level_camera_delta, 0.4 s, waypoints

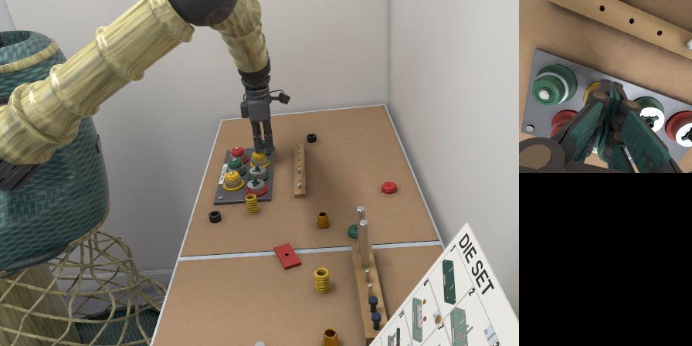R -66 608 1230, -1 100 0, 0 0 -100, 0. Base. Camera 676, -6 49 87, 99 13 0

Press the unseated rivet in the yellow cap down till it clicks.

R501494497500500499500 B500500500
